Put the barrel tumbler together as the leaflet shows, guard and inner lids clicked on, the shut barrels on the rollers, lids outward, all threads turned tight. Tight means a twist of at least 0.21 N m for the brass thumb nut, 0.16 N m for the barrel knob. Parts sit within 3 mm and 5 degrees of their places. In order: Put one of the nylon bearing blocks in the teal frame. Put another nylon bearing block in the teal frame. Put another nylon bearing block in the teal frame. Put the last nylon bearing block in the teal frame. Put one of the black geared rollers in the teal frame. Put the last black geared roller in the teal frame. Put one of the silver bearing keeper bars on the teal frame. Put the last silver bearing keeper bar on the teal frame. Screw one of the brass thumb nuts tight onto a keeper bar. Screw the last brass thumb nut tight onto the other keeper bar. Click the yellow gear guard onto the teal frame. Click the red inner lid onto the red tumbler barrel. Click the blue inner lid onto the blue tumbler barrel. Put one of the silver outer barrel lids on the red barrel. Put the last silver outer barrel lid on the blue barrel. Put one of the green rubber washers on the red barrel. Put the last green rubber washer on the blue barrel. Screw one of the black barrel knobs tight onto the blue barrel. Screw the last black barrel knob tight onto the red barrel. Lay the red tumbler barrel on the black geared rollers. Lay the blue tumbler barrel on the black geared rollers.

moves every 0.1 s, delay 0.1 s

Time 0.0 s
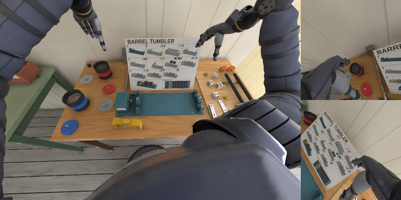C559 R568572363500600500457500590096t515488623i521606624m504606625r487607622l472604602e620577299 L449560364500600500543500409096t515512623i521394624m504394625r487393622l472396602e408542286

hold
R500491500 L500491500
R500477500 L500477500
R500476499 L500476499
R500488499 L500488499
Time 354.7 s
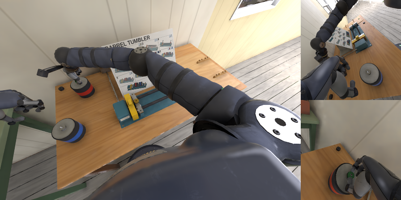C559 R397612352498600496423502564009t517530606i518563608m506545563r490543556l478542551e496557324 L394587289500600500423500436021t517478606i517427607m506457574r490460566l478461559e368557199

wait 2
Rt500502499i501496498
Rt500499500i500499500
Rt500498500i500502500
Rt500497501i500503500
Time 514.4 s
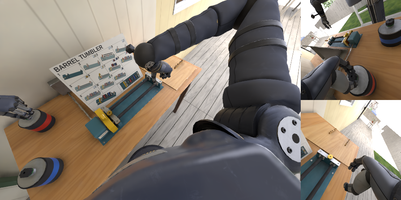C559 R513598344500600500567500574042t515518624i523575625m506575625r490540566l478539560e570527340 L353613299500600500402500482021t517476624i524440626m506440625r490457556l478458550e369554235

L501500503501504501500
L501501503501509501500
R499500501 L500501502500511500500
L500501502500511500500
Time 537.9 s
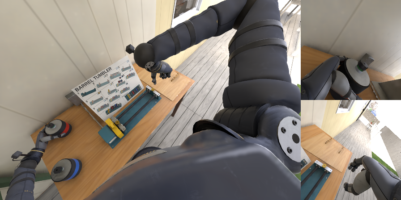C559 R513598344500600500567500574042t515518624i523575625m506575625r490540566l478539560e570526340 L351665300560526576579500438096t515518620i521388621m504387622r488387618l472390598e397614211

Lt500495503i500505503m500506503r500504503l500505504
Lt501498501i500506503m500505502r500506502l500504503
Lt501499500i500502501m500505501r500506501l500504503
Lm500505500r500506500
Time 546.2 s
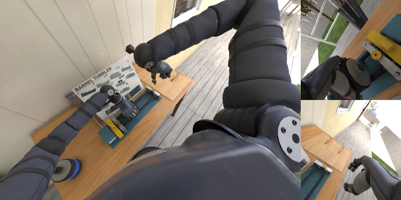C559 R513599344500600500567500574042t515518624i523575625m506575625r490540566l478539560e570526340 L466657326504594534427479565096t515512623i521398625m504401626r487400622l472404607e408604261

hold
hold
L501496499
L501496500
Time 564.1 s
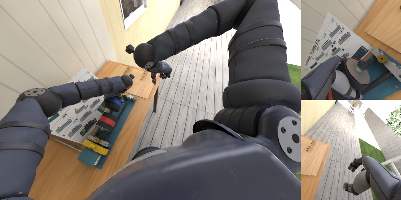C559 R513599344500600499567500574042t515518624i523575625m506575625r490540566l478539560e570526339 L444648339492596475594499465096t516509624i521395624m505398626r488398623l473401605e419568290

L500499499
L501498499
hold
hold
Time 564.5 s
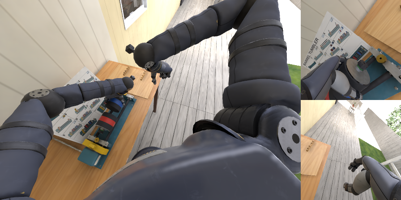C559 R513598344500600500567500574042t515518624i523575625m506575625r490540566l478539560e570526340 L444650339491597476594500465096t516509624i521395624m505398626r488398623l473401605e420569290

hold
hold
Lt495475503i501514503
hold
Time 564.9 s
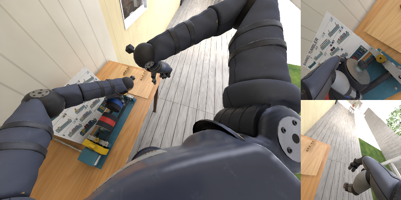C559 R513598344500600500567500574042t515518624i523575625m506575625r490540566l478539560e570526340 L444650339491597476594500465096t516509624i521395624m505398626r488398623l473401605e420569290

L500496499
L500496498
hold
hold
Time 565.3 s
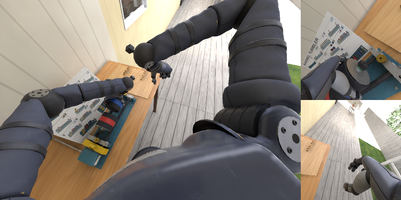C559 R513598344500600499567500574042t515518624i523575625m506575625r490540566l478539560e570526340 L444650339491597476594500465096t515509624i522397624m505398626r488398623l473401605e420569290

L502495500498500501500
L503494499496500501500
L503500499e505507500
L501508500499500501500e504516497
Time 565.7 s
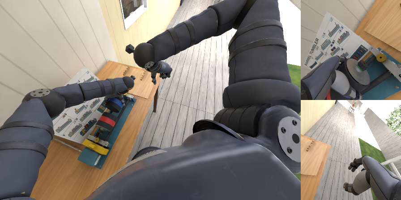C559 R513598344500600500567500574042t515518624i523575625m506575625r490540566l478539560e570526340 L444649339491596473594499465096t515509624i522397624m505398626r488398623l473401605e421569290

L500512499e503516496
L500509499t498475504i500512503m499514501e503513497
L501505500e502510497
L501503500
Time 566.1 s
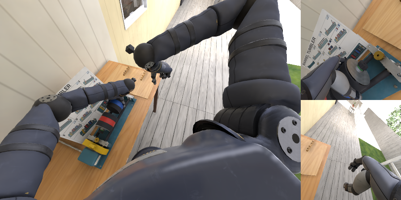C559 R513599344500600500567500574042t515518624i523575625m506575625r490540566l478539560e570526340 L444654339490596472594500465096t514510624i522397624m505398626r488398623l473401605e422576289

L501502499
L500500500e500507497
Le500505498
L500498499
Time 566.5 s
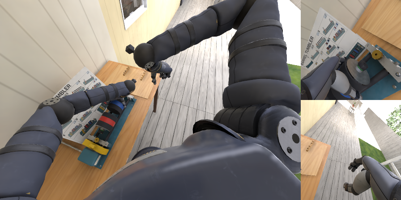C559 R513599344500600500567500574042t515518624i523575625m506575625r490540566l478539560e570526340 L444656339490596472594500465096t515511623i522396624m505398626r488398623l473401605e423580287

hold
hold
hold
hold
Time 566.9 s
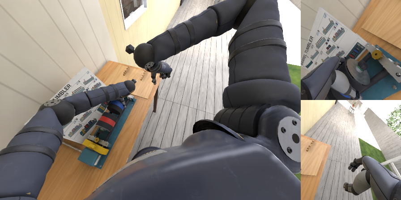C559 R513599344500600500567500574042t515518624i523575625m506575625r490540566l478539560e570527340 L444657339490596473594500465096t515511623i522396624m505398626r488398623l473401605e423580287

hold
Lt499474504r500506501
hold
hold
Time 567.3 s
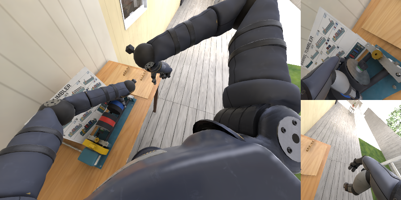C559 R513599344500600500567500574042t515518624i523575625m506575625r490540566l478539560e570526340 L444657339490596472594500465096t515511623i522396624m505398626r488398623l473401605e423580287

hold
hold
hold
hold
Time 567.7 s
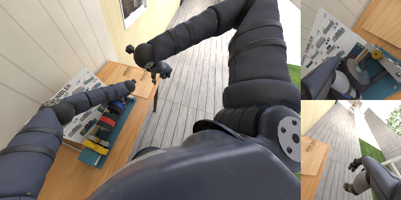C559 R513599344500600500567500574042t515518624i523575625m506575625r490540566l478539560e570527340 L444657339490596472594500465096t516510624i522396624m505398626r488398623l473401605e423580287

L501496500
hold
L501496501
Le500504498
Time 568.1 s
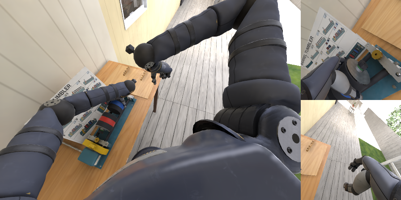C559 R513599344500600500567500574042t515518624i523575625m506575625r490540566l478539560e570526340 L445657339490596472594500465096t516510624i522396624m505398626r488398623l473401605e423580287

L500497500
L500499499t497474503
hold
hold
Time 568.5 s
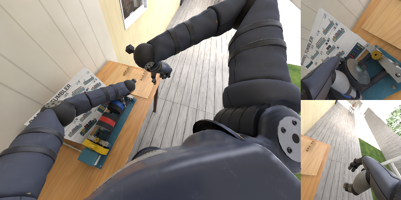C559 R513599344500600500567500574042t515518624i523575625m506575625r490540566l478539560e570526340 L444657339490596472594500465096t516509624i522396624m505398626r488398623l473401605e423581287

hold
hold
hold
L501497500
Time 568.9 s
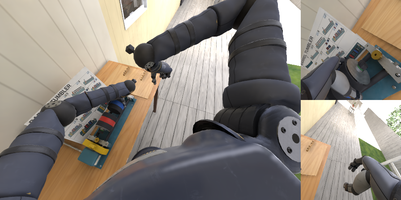C559 R513599344500600500567500574042t515518624i523575625m506575625r490540566l478539560e570526340 L444657339490596472594500465096t516509624i522396624m505398626r488398623l473401605e423581287

hold
Lt496475503i500514503r501507501
hold
hold
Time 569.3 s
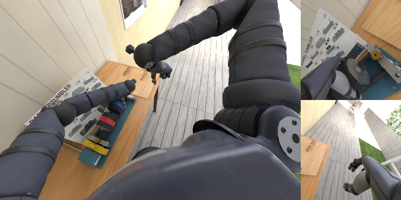C559 R513599344500600500567500574042t515518624i523575625m506575625r490540566l478539560e570527340 L445657339490596472594500465096t516509624i522396624m505398626r488398623l473401605e423581287

hold
hold
hold
hold
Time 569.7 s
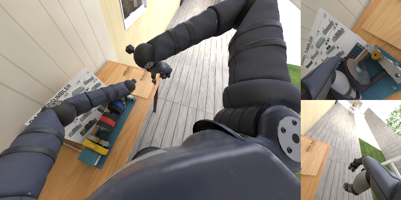C559 R513599344500600500567500574042t515518624i523575625m506575625r490540566l478539560e570527340 L445657339490596472594500465096t515509624i522397624m505398626r488398623l473401605e423581287

hold
hold
hold
hold
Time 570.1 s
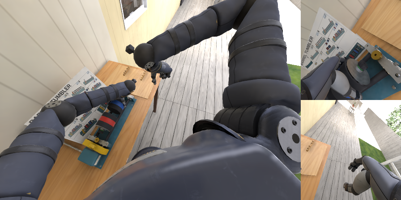C559 R513599344500600500567500574042t515518624i523575625m506575625r490540566l478539560e570526340 L445657339490596473594500465096t515509624i522397624m505398626r488398623l473401605e423581287

hold
hold
hold
hold
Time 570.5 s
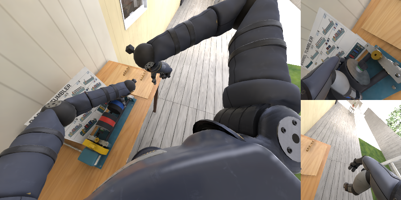C559 R513599344500600500567500574042t515518624i523575625m506575625r490540566l478539560e570526340 L445657339490596473594500465096t515509624i522397624m505398626r488398623l473401605e423581287

hold
L501500499t497482503i500509502m500510500r500505501
Lt499495501i500503501m500503500r500501500
L501499499500500500500t501501500i500499500m500499500r500499500l500499500
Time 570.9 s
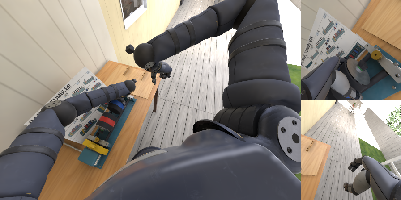C559 R513599344500600500567500574042t515518624i523575625m506575625r490540566l478539560e570527340 L444657339490596473594500465096t515509624i522397624m505398626r488398623l473401605e423582287

Lt501502500i500499501m500498500r500498499l500498499
Lt500502500m500497499r500497498l500497499
Lt500502499i500499500m500496498r500496498l500496498
Lt500507496i500492496m499490494r500489494l500494496
